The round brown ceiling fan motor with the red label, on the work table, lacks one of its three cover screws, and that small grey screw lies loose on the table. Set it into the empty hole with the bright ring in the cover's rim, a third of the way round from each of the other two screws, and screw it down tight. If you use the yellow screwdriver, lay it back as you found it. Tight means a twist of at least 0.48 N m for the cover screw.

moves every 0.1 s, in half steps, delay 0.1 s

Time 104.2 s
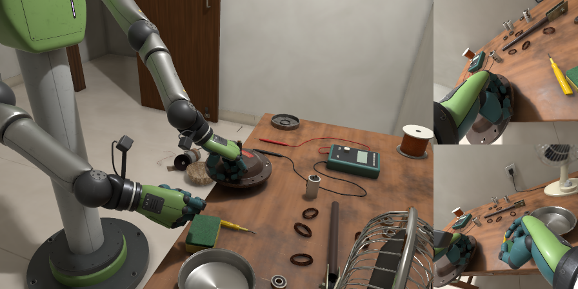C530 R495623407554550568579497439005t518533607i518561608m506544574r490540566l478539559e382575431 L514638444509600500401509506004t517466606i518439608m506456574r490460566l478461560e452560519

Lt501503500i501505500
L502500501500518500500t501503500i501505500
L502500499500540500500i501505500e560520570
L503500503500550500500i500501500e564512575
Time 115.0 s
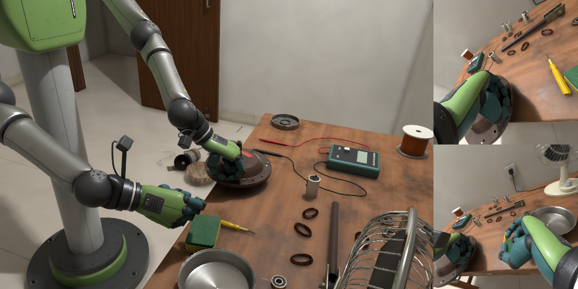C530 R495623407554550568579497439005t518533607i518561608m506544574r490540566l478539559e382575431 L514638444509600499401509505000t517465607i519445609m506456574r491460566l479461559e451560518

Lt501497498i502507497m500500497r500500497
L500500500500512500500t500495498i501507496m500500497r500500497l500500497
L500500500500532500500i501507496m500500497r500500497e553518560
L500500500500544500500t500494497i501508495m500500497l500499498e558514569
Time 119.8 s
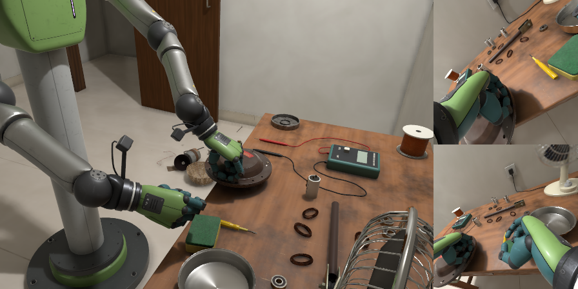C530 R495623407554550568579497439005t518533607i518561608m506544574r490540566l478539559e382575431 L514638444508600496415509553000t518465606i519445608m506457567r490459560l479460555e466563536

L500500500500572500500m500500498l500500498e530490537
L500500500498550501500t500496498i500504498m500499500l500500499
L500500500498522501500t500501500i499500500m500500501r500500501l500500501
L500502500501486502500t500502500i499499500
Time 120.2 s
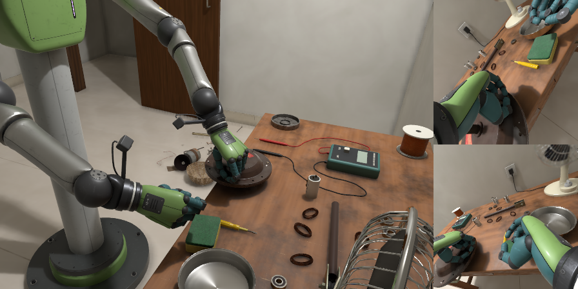C530 R495623407554550568579497439005t518533607i518561608m506544574r490540566l478539559e382575431 L514638443505600493439509579000t518465606i519445609m506456566r491459559l479460553e470562541

L501502502501454502500t500503500i499498499
L498500501498436501500t500503500i499497500
L498500501499428498500t500504501i499495500m500500501r500500501l500500501
L500500500499428498500t500503500i499493500m500501503r500500502l500500502
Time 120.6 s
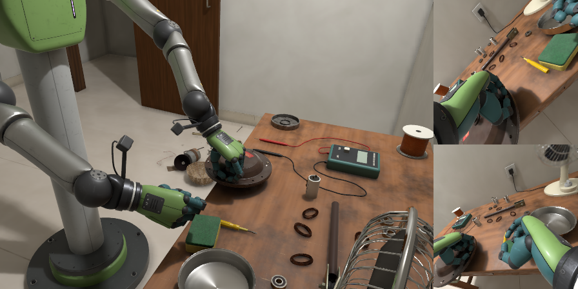C530 R495623407554550568579497439005t518533607i518561608m506544574r490540566l478539559e382575431 L514638444506600495416508553003t518468606i518443608m506457567r491459560l479460554e467563538

L500500500500432500500t500501500m500500505r500501504
L500500500502440499500m500500505r500501504l500500502
L498498501502460499500m500499503r499500502
Lm500500502r499500502l500500502
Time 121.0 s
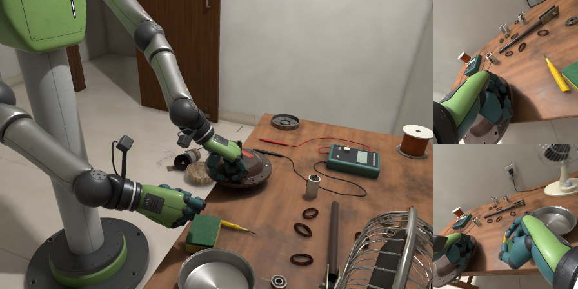C530 R495623407554550568579497439005t518533607i518561608m506544574r490540566l478539559e382575431 L514638444508600498401508509007t518469607i518436608m506457572r491460564l478460557e455561523

hold
Lm500500501r500500501
Ll500501501
Lm500499501
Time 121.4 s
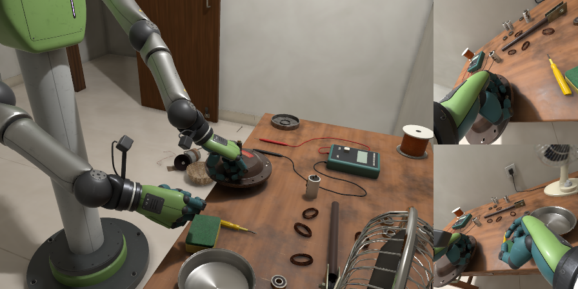C530 R495623407554550568579497439005t518533607i518561608m506544574r490540566l478539559e382575431 L514638444508600499401508506008t518469607i518436608m506457573r490460566l478460558e452560519

L500500500500498500500t500496500i501505500l501501501
Lt500495500i501506500
L498502501501498498500
L501502502501496498500i501506500
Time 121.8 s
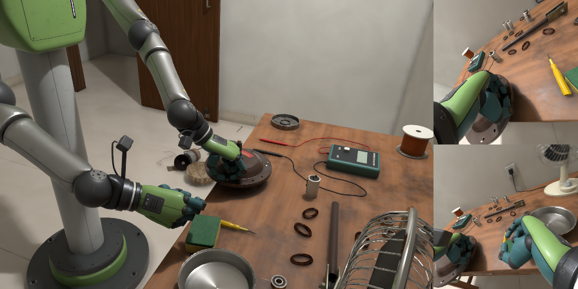C530 R495623407554550568579497439005t518533607i518561608m506544574r490540566l478539559e382575431 L514638444509600499401509505002t518465607i518441608m506456574r490460566l479461559e452560519

L500502500500504500500t499504500i500506500
L502500499500524500500i500506499
L503500503500540500500t500501499i500501498e563520571
L501500502500548500500t501496498i501503497m500500498r500500499l500500499
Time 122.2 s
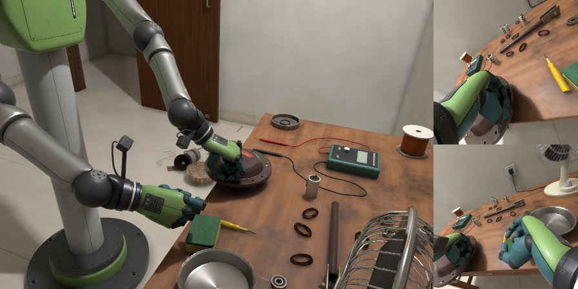C530 R495623407554550568579497439005t518533607i518561608m506544574r490540566l478539559e382575431 L514638444510600499402510516002t517468607i519446608m506456574r490460566l479461559e454561522

L500500500500560500500t501495498m500500497r500500497l500500498
L499500498501572502500t501496499i501504498m500500497l500500497
L499500498501574502500t500495499i501505498m500500497r500500497
L499500498498570501500e531488535
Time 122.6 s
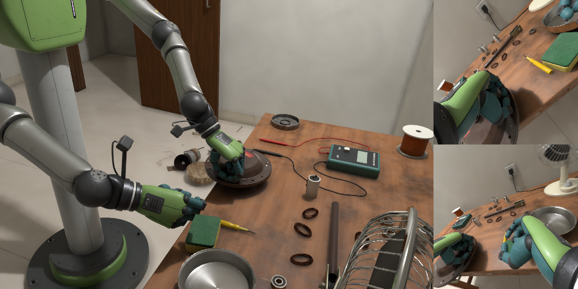C530 R495623407554550568579497439005t518533607i518561608m506544574r490540566l478539559e382575431 L514638444507600496420509559000t518465606i519445608m506456571r490460563l479461557e466564537

L499500498498548501500t500499499i500502499m500500499r500499500
Lt501501499i500500499m500500502r500500501l500500501
L498502501500482500500t500502499i500499499
L499502502500448500500t500503501i500498500r500500501
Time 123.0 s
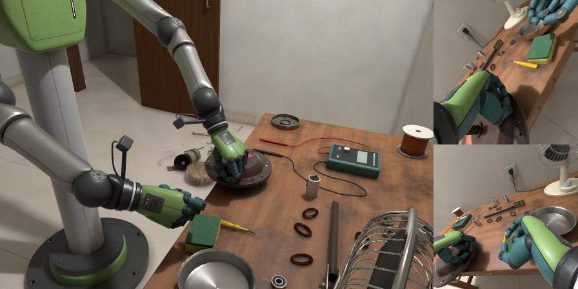C530 R495623407554550568579497439005t518533607i518561608m506544574r490540566l478539559e382575431 L514638444506600493438509578000t518465605i519445608m506456571r490460563l478461557e470562541

L498500501498430501500t500503501i500497500
L500500500498424501500t500503501m500500502r500500503l501500503
L501500502499430498500t499495500i499500500
L498500501501436498500t499495500i499500500m500500502
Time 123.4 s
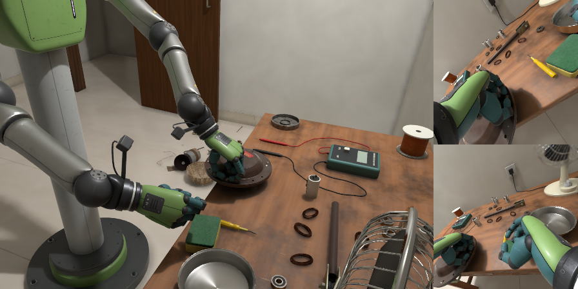C530 R495623407554550568579497439005t518533607i518561608m506544574r490540566l478539559e382575431 L514638444508600496408509539005t518469606i519442608m506456573r490460565l479461559e464564535

L498500501502442499500
L500498500502462499500t500501500i500501500
Lt501498498i501504498m500500499r500500499l500500499
L501500502500494500500m500500497r500500497l500500498
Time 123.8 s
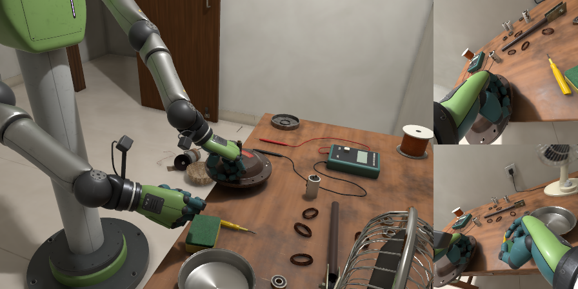C530 R495623407554550568579497439005t518533607i518561608m506544574r490540566l478539559e382575431 L514638444509600500401509506001t517465606i518443608m506456574r490460566l479461560e452560519

L501502502500498500500t501497498i501504498l500500497
L502500499500516500500t500496499i500504499m500500497r500500497
L502500499500536500500t500495498m500500497r500500497l500500497e557520567
L501500502500546500500t501494498i501505498m500500497
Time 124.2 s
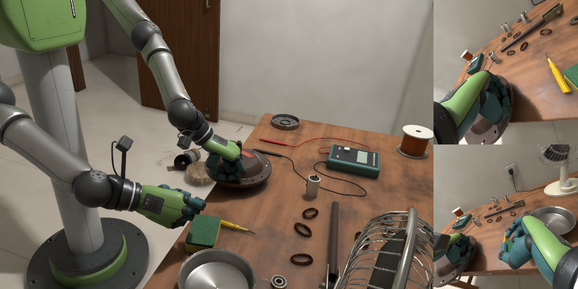C530 R495623407554550568579497439005t518533607i518561608m506544574r490540566l478539559e382575431 L514638444509600499401509513000t518465606i519445607m507456570r490460563l479461557e453561521

L500500500502554499500t500492497i501506497m500500497r500499498l501499498
L502500499500568500500i501507496r500499498l501499498
L502500499498576501500t500492496i501508496m500500498
L502502499500572500500t501491495i502509495m500499498r500499498l500499498e535488542
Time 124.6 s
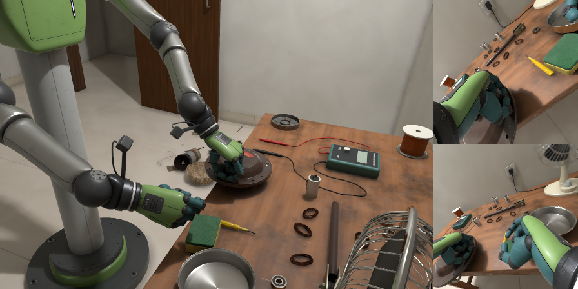C530 R495623407554550568579497439005t518533607i518561608m506544574r490540566l478539559e382575431 L514638444508600495417509555000t518464606i519445608m507456567r490459560l479460554e465564536

L502500499500558500500t500495497i501505497m500500499r500500499l500500499
L502500499498532501500t500499500i500501500m500500501r500500501l500500501
L500500500498496501500t500501500i500499500
L501502502500460500500t500502500i500498500
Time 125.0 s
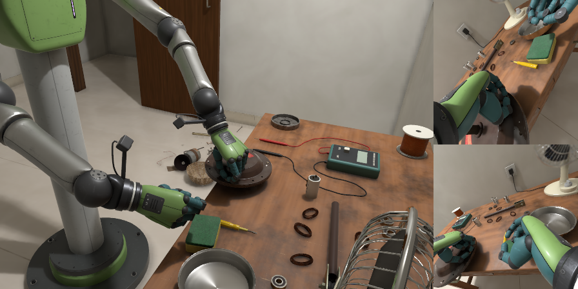C530 R495623407554550568579497439005t518533607i518561608m506544574r490540566l478539559e382575431 L514638444506600493439509579000t518465606i519445608m507456566r490459560l479460554e470562541

L498502501500436500500t500503501i500497500
L498500499500428500500t500506502i499493500m500500503r500500502l500500501
L500498500500428500500t499495500i500505500m500501507r500501506l500501505
L498500501500434500500t499494499i500505500
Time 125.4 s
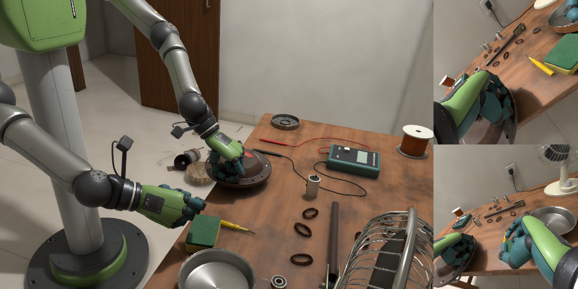C530 R495623407554550568579497439005t518533607i518561608m506544574r490540566l478539559e382575431 L514638444508600496410509543006t518469608i518440608m507456569r490459561l479460555e465564536

L498502501502438499500t500495499
L498500501501454498500t500501499i500501499
L498500501501478498500t502497497i501504497m499499499r500499499l500500499
L499500502502492499500t501497498m500500498r500500498l500500498
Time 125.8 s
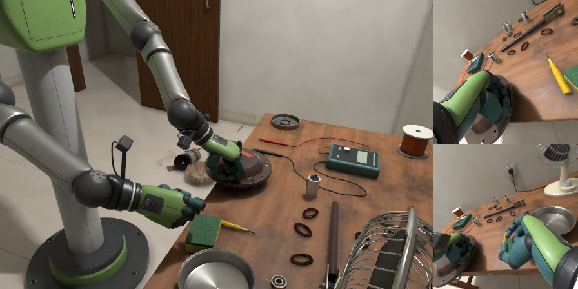C530 R495623407554550568579497439005t518533607i518561608m506544574r490540566l478539559e382575431 L514638444509600499401509506000t517465606i519445608m507457574r490460566l478461559e452560519

L498500501500496500500i501504498m500500497r500500497
L499500498500508500500t500496499i501505498m500500497r500500497l501500498
L501500498500528500500t500495498i501506497m500500497l501499498
L502500499500542500500t500494497m500500497r500500497l501499498e558518569
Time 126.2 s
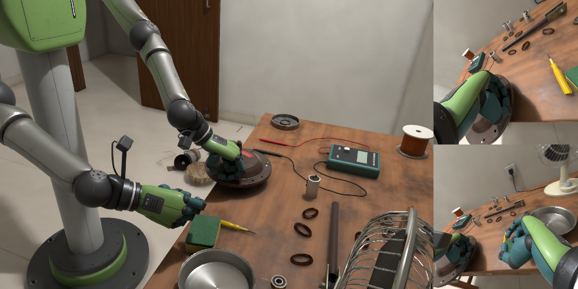C530 R495623407554550568579497439005t518533607i518561608m506544574r490540566l478539559e382575431 L514638444509600499401509509000t517465606i519445608m506457570r491460563l479461557e452560520

L500500500500552500500t501493497i501507496m500500497l500500498
L502500499500564500500i501508496m500500497r500500497l500500498
L502500499500572500500t501492496i502509495m500500497l500500498
L500502500500574500500t501491496m500499498r499499498l500499498
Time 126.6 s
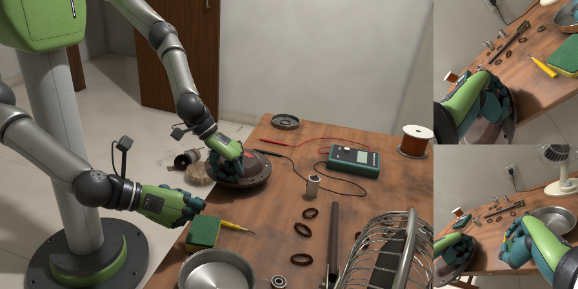C530 R495623407554550568579497439005t518533607i518561608m506544574r490540566l478539559e382575431 L514638444508600496414509550000t518465607i519446609m507457567r491460560l479460554e464564534

L499502498500568500500t500493497i501507496
L499500498500542500500t500498499i500503498m500500501r500500501l500500501
L500500500498512501500t500501500i499500500e507492504
L501502502499474502500t500502500i500499500e496500493
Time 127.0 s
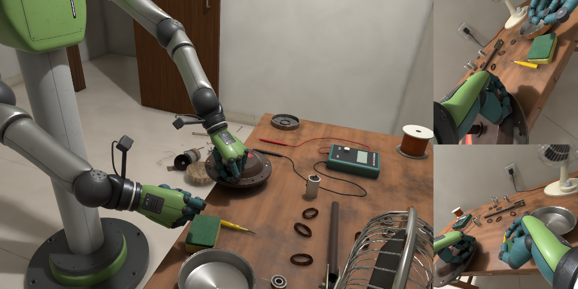C530 R495623407554550568579497439005t518533607i518561608m506544574r490540566l478539559e382575431 L514638443506600493439509579000t518464607i519445609m507456566r490459559l479459553e469563541

L501502502500444500500t500503500i499498500e481508478
L498502501500430500500t500504500i499497500e468510461
L498500501500424500500t499500500i500501499m500500508r500500506l500501506e460500443
L498500501499432498500t499495500e455490432
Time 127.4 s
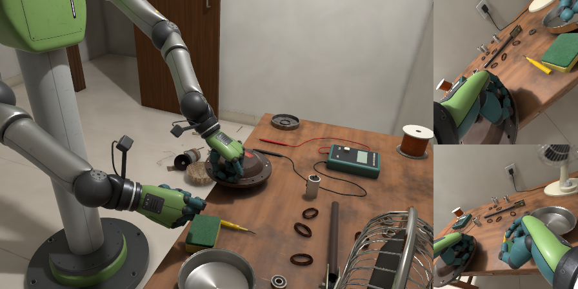C530 R495623407554550568579497439005t518533607i518561608m506544574r490540566l478539559e382575431 L514639444507600495413508548003t518468606i518443609m507456566r490460560l478460554e466564537

L499498498501438498500t500495500i500501499
L500498500502448499500t500495500
L499500502500466500500t501499499i500502499l501500500
Lt501497497i501504498m500500498r500500498l501500498
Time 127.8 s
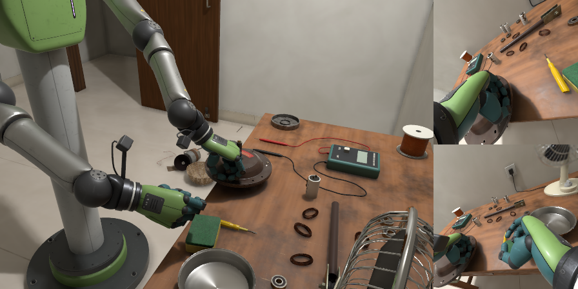C530 R495623407554550568579497439005t518533607i518561608m506544574r490540566l478539559e382575431 L514638444509600499401509508000t517464607i519444608m507456574r490460566l478461560e454561521

L502500501502496499500t501498498m500500497
L502500499502502499500m500500497r500500497l500500497
L501500498500520500500m500500497r500500497
L502500499500538500500t501496498i501504498m500500497l500500498
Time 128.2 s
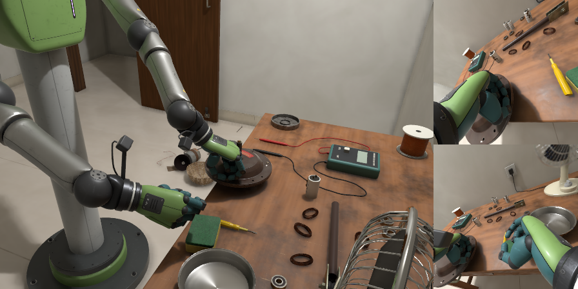C530 R495623407554550568579497439005t518533607i518561608m506544574r490540566l478539559e382575431 L514638444509600500401509507000t517465606i519445607m507456571r491460563l479461557e451559518

L500500500500546500500i500503499m500500497r499499498l500500498
L500500500500558500500l500499498
L501500498500570500500i500504498e551502566
L502500499500574500500e545492556
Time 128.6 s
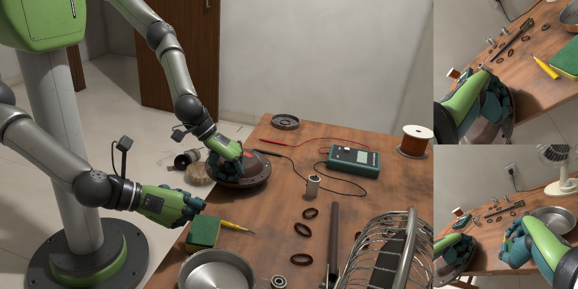C530 R495623407554550568579497439005t518533607i518561608m506544574r490540566l478539559e382575431 L514638444508600496411509545000t518464606i519445608m507456568r490459561l478460555e463563532

L500500500500572500500t500497499
L500498500498554501500t500498499i501502499
L500498500498526501500t500501500i500501500
L500500500501490502500i500499500
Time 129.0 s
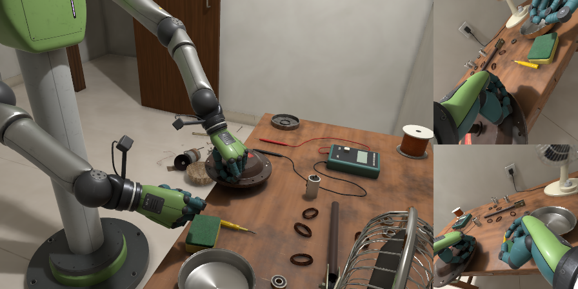C530 R495623407554550568579497439005t518533607i518561608m506544574r490540566l478539559e382575431 L514638444506600493439509579000t518464606i519445608m507456568r490459561l478460555e470562541

L501500502501456502500t499502500i499498500
L499500502500436500500t500503500i500497500
L498500501499428498500t500505501i499493500m500500502r500500502l500500502
L500500500499428498500t500503500m500500505r500501503
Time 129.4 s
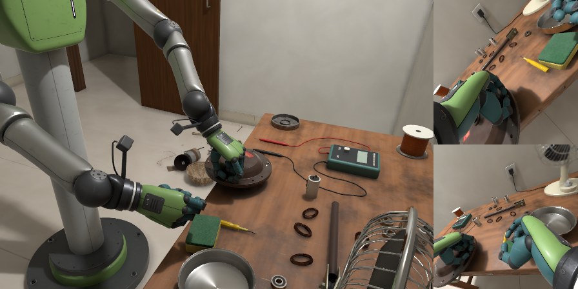C530 R495623407554550568579497439005t518533607i518561608m506544574r490540566l478539559e382575431 L514638444507600495416509554002t518467606i519443608m507456568r490459561l478460555e467563538

L498500499500436500500r500501504
L498500499500440500500m499500504l500500502
L498500501502458499500r500500502
L498500501502480499500
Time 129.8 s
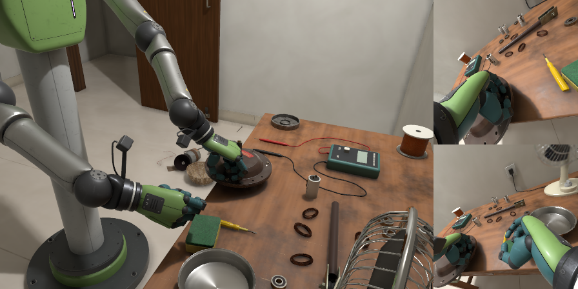C530 R495623407554550568579497439005t518533607i518561608m506544574r490540566l478539559e382575431 L514638444509600499401509508007t518469606i518437608m506457573r490460565l478460558e453560520

L499500502m500500501r500500501
Ll501501501
hold
Li500501500l501501501
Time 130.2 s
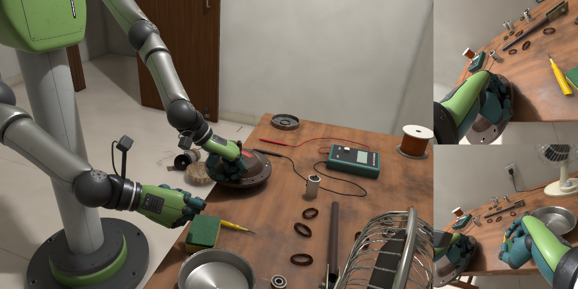C530 R495623407554550568579497439005t518533607i518561608m506544574r490540566l478539559e382575431 L514638444509600500401509505007t518469606i518437608m506457574r490460566l479461559e452560519

Lt500495500i501505500
L502500499
Li501506500
L500500500500498500500i500505500
L502500499500510500500t499503500i500505500
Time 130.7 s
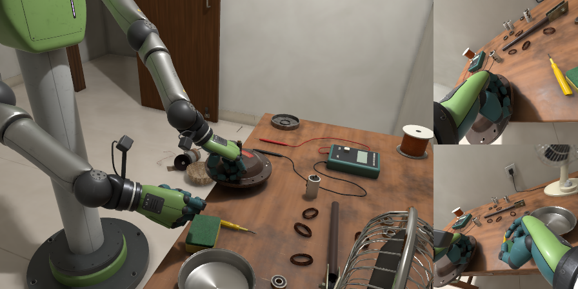C530 R495623407554550568579497439005t518533607i518561608m506544574r490540566l478539559e382575431 L514638444509600500401509506001t518465606i519442608m506457574r490460566l479461559e451560518

L502500499500530500500t500504500i501506499e552516558
L502502501500544500500t500499499i501503498
L500500500500554500500t501494498i501504497m500500498r500500498l500500498
L499500498501568502500t500494498m500500497r500500497
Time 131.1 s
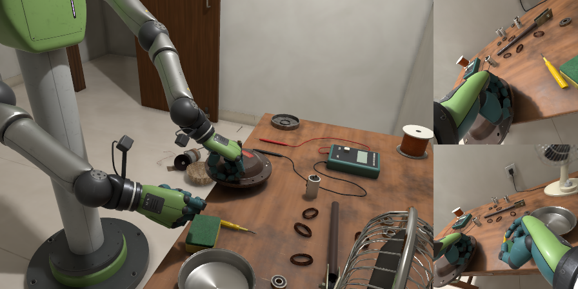C530 R495623407554550568579497439005t518533607i518561608m506544574r490540566l478539559e382575431 L515638444509600498403509524000t518467606i519447608m506457574r490460566l479461559e459562527

L499500498500576500500t500495498i500505497m500500497l500500497
L500500500498574501500t501494497i501507496m500500497r500500497
L500500500498562501500t500496499i501505498r500500499
L500500500500536500500t500499500i500501500m500500501r500500501l500500501
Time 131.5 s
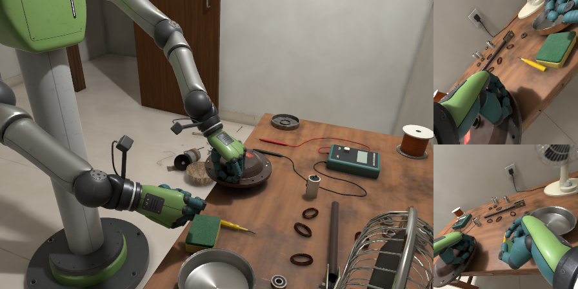C530 R495623407554550568579497439005t518533607i518561608m506544574r490540566l478539559e382575431 L514638444507600494428509569000t517465606i519446608m506457571r490460563l478461556e468563540

L500500500500504500500t500501500i500499500
L501502502501468502500t499502500e495500491
L501502502498442501500t499503500i500498500
L498500501500430500500t500504500i500497500
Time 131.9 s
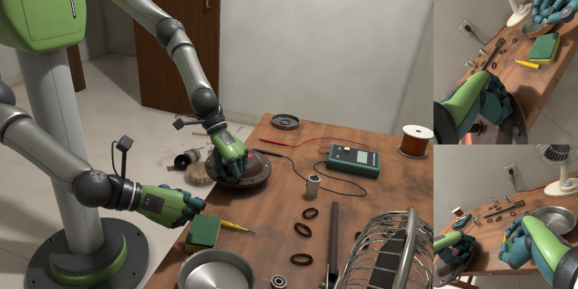C530 R495623407554550568579497439005t518533607i518561608m506544574r490540566l478539559e382575431 L514638444506600494432508573000t518465606i519445608m506457571r490460564l478461557e469562540

L498500501500428500500t500498500i500502499m500500503r500500502l501500502
L499500498499430498500t500495500i500506499
L500500500502438499500t500495500i500505500
L498500501502448499500t500500499i500501500l500500501
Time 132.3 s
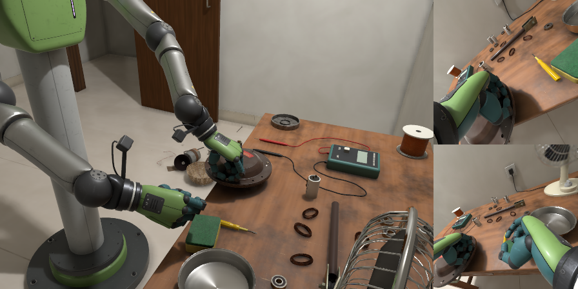C530 R495623407554550568579497439005t518533607i518561608m506544574r490540566l478539559e382575431 L514639444508600497405509529000t517466607i519446608m506457574r490460565l479461559e461563530

L498502501502470499500t501497497i501503497m500500499r500499499l500500499
Lm500500497r500499498l500500498
L499500502500496500500t501495498i501505497r500500497
L500500500500504500500m500500497r500500497l500500498
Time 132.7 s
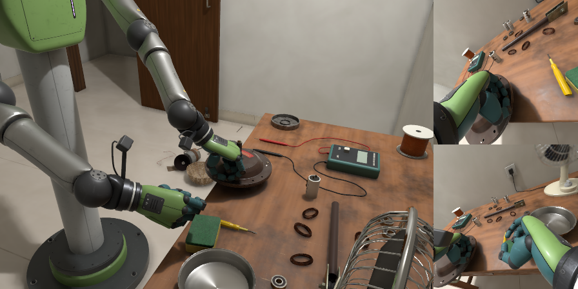C530 R495623407554550568579497439005t518533607i518561608m506544574r490540566l478539559e382575431 L514638444509600500401509506000t517465606i519446608m506457573r490459565l479461558e451559518

L500500500500524500500t500495498i501506497m500500497r500500497l500499498
L500500500500542500500t500494497i501507496m500500497l501499498e561520572
L502500499500552500500t501493497i502508496m500500497r500499498l501499498
L502500499500562500500t501492496m500500497r500499498l500499498
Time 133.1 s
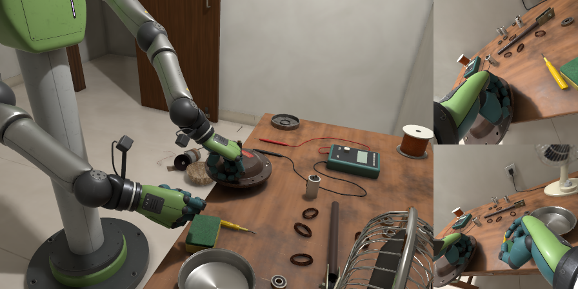C530 R495623407554550568579497439005t518533607i518561608m506544574r490540566l478539559e382575431 L514638444509600498403509522000t517465606i519446608m506457569r490460561l479460556e458562527

L502500499500574500500i502509495r500499498
L499500498500574500500t501491495m500499498r500499498l500500498
L499500498500568500500t501492496i499508495
L499500498498546501500t500497499i497504498m500500501r500501500l501500500
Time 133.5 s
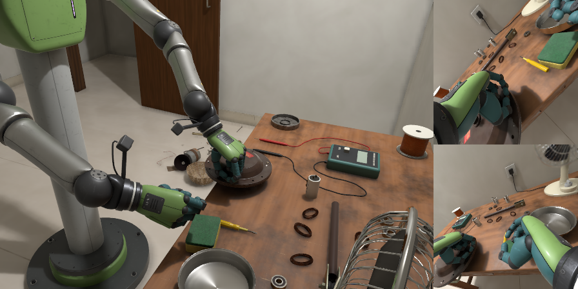C530 R495623407554550568579497439005t518533607i518561608m506544574r490540566l478539559e382575431 L514638444507600495425509566000t517465606i524447608m506456566r490458559l478459553e468563539

L500500500498516501500t501501500i498499500m500501501r500501501l500500501
L501502502500480500500t500502500i500499500e498498494
L501502502500448500500t500503500i500498499e486502481
L500500500500432500500t500504500i500497499
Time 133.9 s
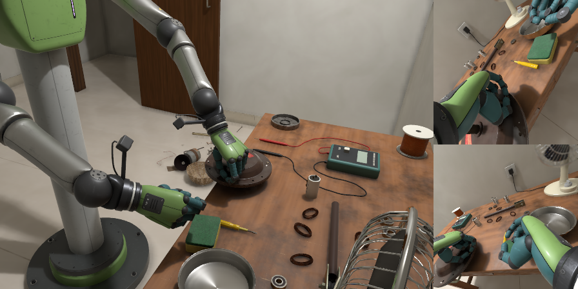C530 R495623407554550568579497439005t518533607i518561608m506544574r490540566l478539559e382575431 L514638444506600494435509575000t518465606i522446609m506457566r490459559l478459554e469562541

L498500501500426500500t500503501i499495500m500500503r500500503l500501503
L498500501500428500500t500496501i497505500m500500508r500501507l501502506
L498500499500434500500t500495500i497505500
L498500499500442500500
